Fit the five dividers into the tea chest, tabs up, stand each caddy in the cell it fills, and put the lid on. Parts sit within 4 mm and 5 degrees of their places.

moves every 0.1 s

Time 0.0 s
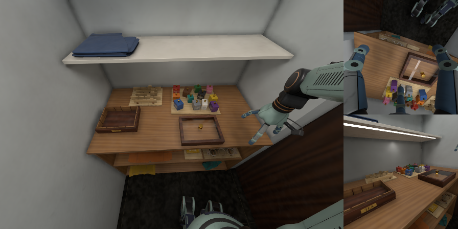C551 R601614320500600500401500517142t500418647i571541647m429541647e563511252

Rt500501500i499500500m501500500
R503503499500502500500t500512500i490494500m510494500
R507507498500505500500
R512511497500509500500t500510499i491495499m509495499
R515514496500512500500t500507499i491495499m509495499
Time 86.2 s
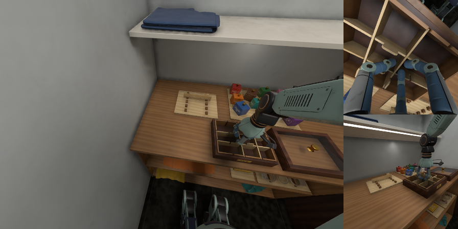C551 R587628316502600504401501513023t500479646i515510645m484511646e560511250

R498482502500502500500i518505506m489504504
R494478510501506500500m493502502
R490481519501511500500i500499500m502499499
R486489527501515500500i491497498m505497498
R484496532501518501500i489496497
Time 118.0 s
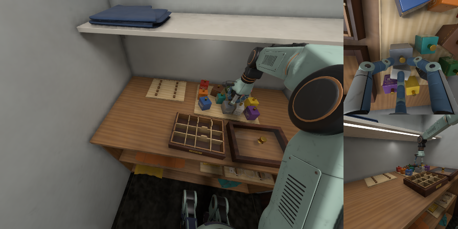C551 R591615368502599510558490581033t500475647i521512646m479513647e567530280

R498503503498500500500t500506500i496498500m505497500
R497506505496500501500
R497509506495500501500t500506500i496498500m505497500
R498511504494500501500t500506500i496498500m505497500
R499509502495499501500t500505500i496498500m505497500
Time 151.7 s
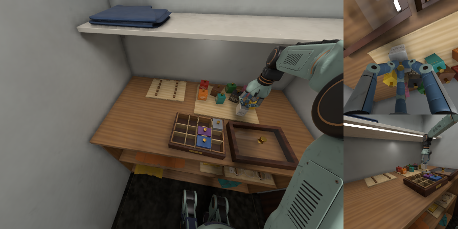C551 R602609357501600509461493592008t500487646i510506646m490506646e569525273

R463477483496498501500
R452489488494497501500
R447496491494497500500
R446497491496497500500
R445497490498496501500
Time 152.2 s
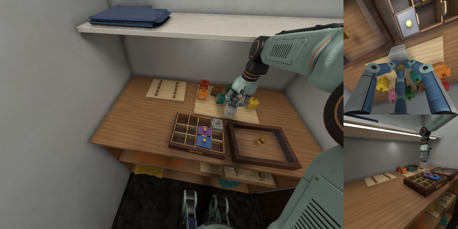C551 R580603350501600501457499590008t500487646i510506646m490506646e560519265

R445497490499496501500
R446497491499497501500
R446497491500497501500
R449497491500497501500
R452498491500497501500
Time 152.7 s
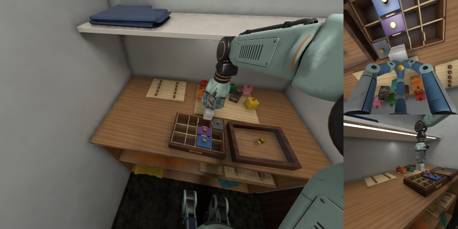C551 R547601345501600500451500587008t500487646i510506646m490506646e553516261

R459501493500498501500
R467503495500498501500
R480506497
R491509498
R497507499
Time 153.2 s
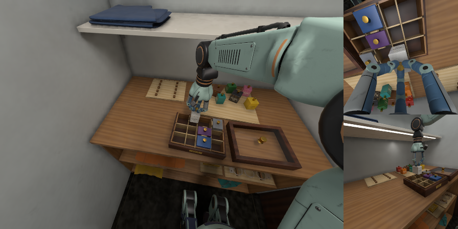C551 R533603343500600500449500586008t500487646i510506646m490506646e550515260

R499503500
R500501500
hold
Ri488493493m512492493
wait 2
R500501500
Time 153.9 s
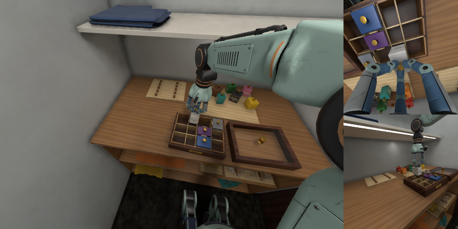C551 R532604342500600500449499586008t500487646i510505646m490505646e550516261

R500502499501500499500
R500503499
R500504500501501500500
R500505501
R500506500
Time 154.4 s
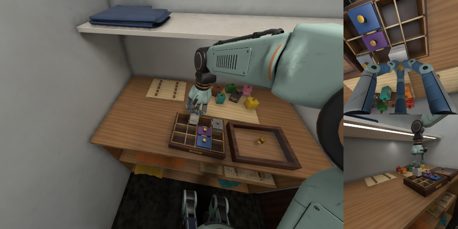C551 R532606342500600502449499586008t500487646i510505646m490505646e550516261

R500506499
R500506500
R500505501
R500505501
R500504501
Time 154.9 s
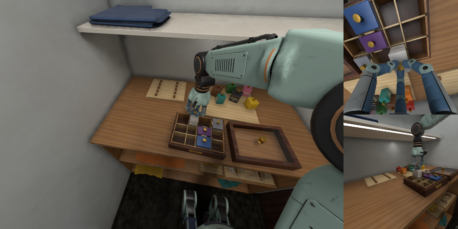C551 R532610342500600502449499586008t500487646i510505646m490505646e550516262

R500504501
R500505501
R500505500
R500505500
R500505500
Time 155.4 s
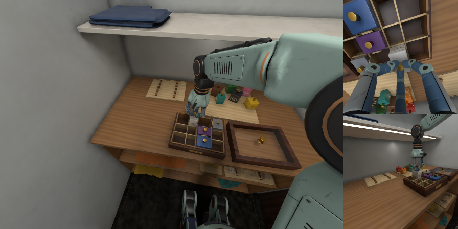C551 R532613343500600502449499586008t500487646i510505646m490505646e550517263

R500506499
R500506499
R500505500
R500505501
R500505500
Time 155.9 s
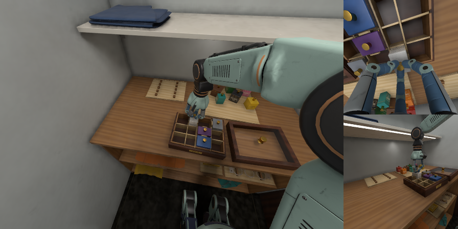C551 R532615343500600502449499586008t500487646i510505646m490505646e550517264

R500505500
R500505500
R500505500
R500505500
R500505500
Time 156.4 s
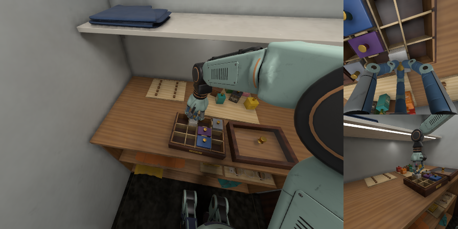C551 R532619343500600502449499586008t500487646i510505646m490505646e549518265

R500505500
R500505500
R500505500
R500503500
R500500500
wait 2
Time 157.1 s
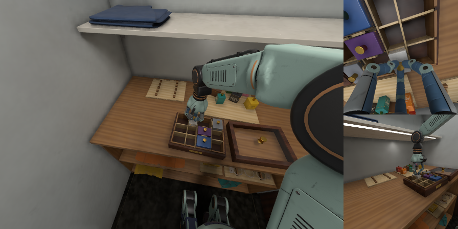C551 R532621343500600502449499586008t500487646i510505646m490505646e549518266

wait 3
Rt500508496i489494494m510493494
Rt500504498i495497497m505497497
Rt500499500i501500500m499500500
R500499500t500497500i502501500m498501500
Rt500496500i504502500m496502500
R500500500t500487500i512508500m487508500
Rt500476500i523514500m477514500
Rt500475500i523514500m477514500
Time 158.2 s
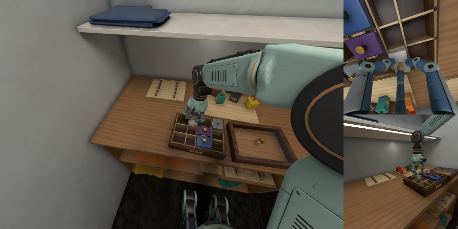C551 R532620343500600502449499586036t500473646i522512646m478512646e549518265

Rt500481500
hold
Rt500498500i503502500
R500493500
R501484500
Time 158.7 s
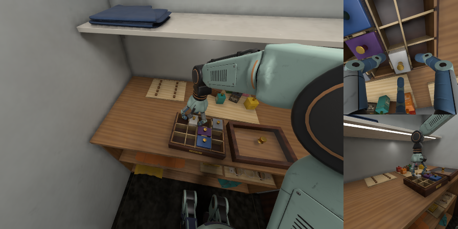C551 R532619343500600502449499586072t500455646i538522646m462522646e549518265

R507480505502498500500
R515481513504496500500
R525487522506493499500
R532494529508491499500
R536499532509491498500
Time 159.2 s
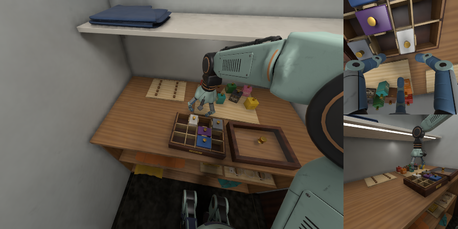C551 R542611352500599510441492581072t500456646i538522646m462522646e552517264

R538500533509491498500
R538500533510491497500
R538500534510490497500
R537500534510490497500
R537501533510491496500
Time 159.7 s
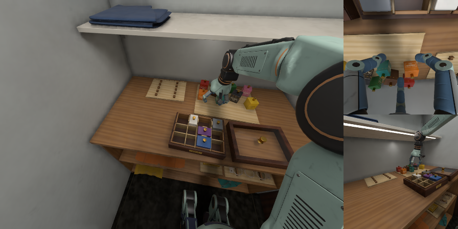C551 R563611370501596527427482566072t500456646i538522646m462522646e557522271

R536501532509492496500
R533500530509492496500
R528500526508493497500
R524500521507494497500
R518500516505496498500
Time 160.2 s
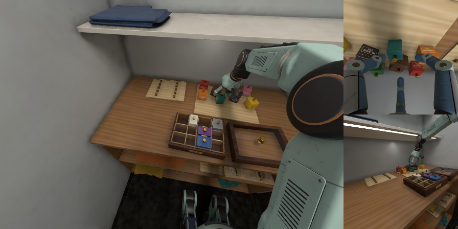C551 R580611385502591541418478553072t500456646i538522646m462522646e563528278

R512500511503498498500
R507500506502499499500
hold
hold
hold
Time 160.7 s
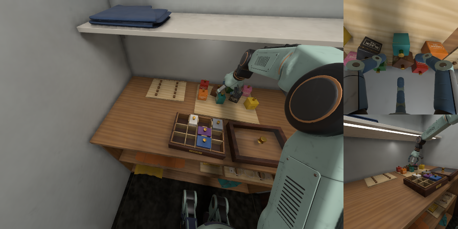C551 R584611388502590544416478550072t500456646i538522646m462522646e564529279

hold
R500509502500499500500i499499500m501499500
R500518504t500505500i493496499m507496499
R500523505500499500500t500503500i498499500m502499500
R499521505t500507500i492495499m508496499
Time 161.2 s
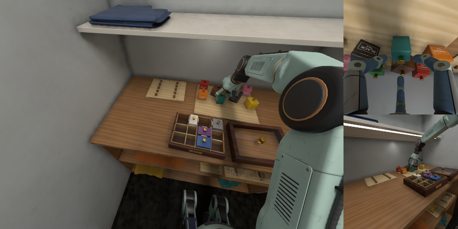C551 R584619390502590544415478549065t500459646i534520646m465520646e565532282

R500518504t500500501i502501501m498501501
R500515504
R500508502t500497500
R500503501
R500500500
hold
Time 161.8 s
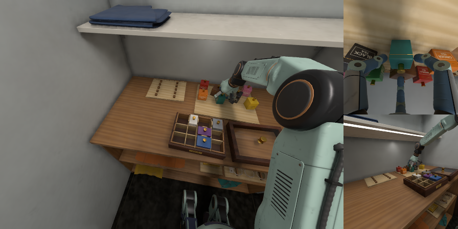C551 R584624391502590544415478549067t500458646i536521647m464521647e565534285

Rt500511500i492496500
Rt500510501i493496501
Rt500510500i493496500
Rt500507500i493496500
Rt500510499i492495499
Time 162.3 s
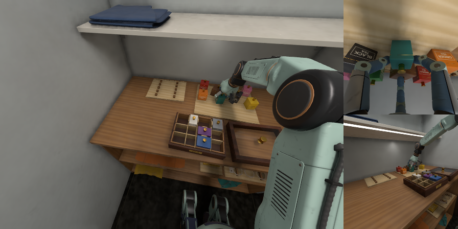C551 R584624391502590544415478549056t500468647i529519648m464521647e565534285

Rt500513498
Rt500514497
Rt500514495
hold
Rt500508495
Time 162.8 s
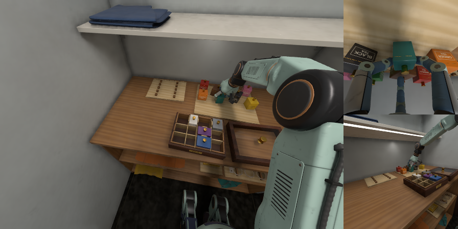C551 R584624391502590544415478549054t500476646i530523649m464521647e565534285

hold
hold
hold
R497497495
R494494489
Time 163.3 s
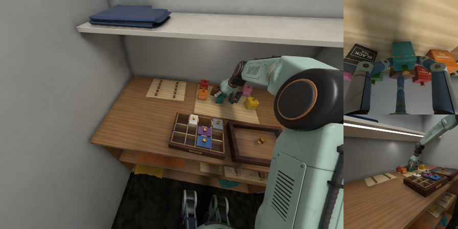C551 R583623390502590544415478549054t500475645i531523649m464521647e565534284

R489495479
R485497472
R483499469
R484500471
R488501478
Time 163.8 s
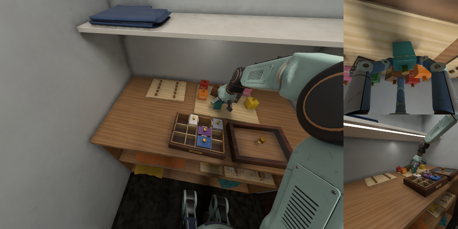C551 R575622375502590544416478549054t500475645i531523649m464521647e561524273

R492501485
R496503491
R498505496
R499504499
hold
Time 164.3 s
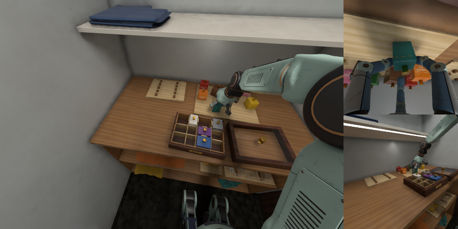C551 R573624372502590544415478549054t500475645i531523649m464521647e560522271

hold
Rt500498501i496495499
Rt500500501i499500500
Rt500499500i502501500m498501500
Rt500498499i505503500m496502500
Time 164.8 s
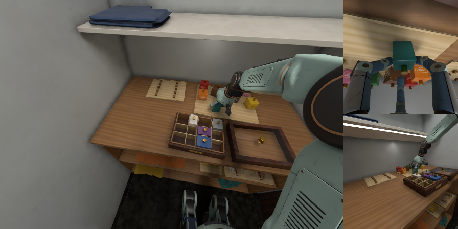C551 R573624372502590544415478549057t500473646i531524649m463521647e560522271

Rt500490499i507502499m495503500
Rt500487500i505498498m499501500
Rt500491501i501496498m503498500
Ri499496499m506497500
R500496500
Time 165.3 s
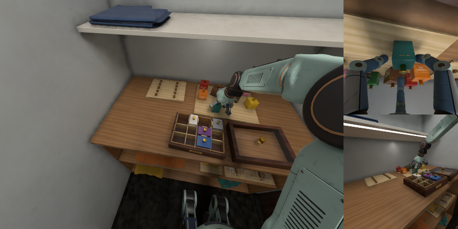C551 R573624372502590544415478549066t500460646i536522647m464521647e560522271

R500489499i499498500m503499500
R500483498
R500479497
R500483498
R500491499
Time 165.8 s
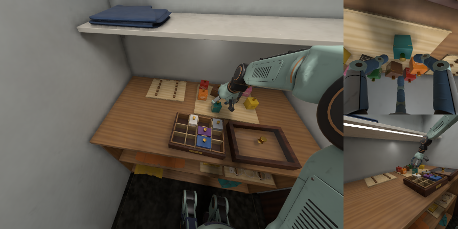C551 R573615371502590544415478549064t500460646i535520647m465520647e560519267

hold
hold
hold
R500500500499503501500t500511501i489494500m511494500
R500500500498506502500
R500500500496509504500t500512500i489494500m511493500
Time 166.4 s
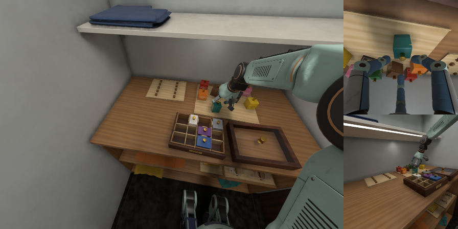C551 R573615371502591542418477553048t500468647i528516647m472516647e560519267

R500500500495511505500t500503499i497498499m503498499
R500500500495513505500t500509497i490494496m510494496
R499500499495514506500t500503499i497498499m503498499
R499500499494515506500t500508498i490494497m510494497
R500500499493516505500t500501502i500500502m500500502
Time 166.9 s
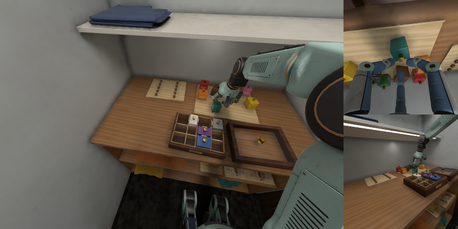C551 R573615370502594533436476573027t500478645i519511645m482511645e560522270

R500499500494516505500t500503499i496498499m504498499
R500499500494516505500t500497501i503502502m497502502
R500500500494516504500t500499501i502501501
R500500500494516504500
R500500499494516503500
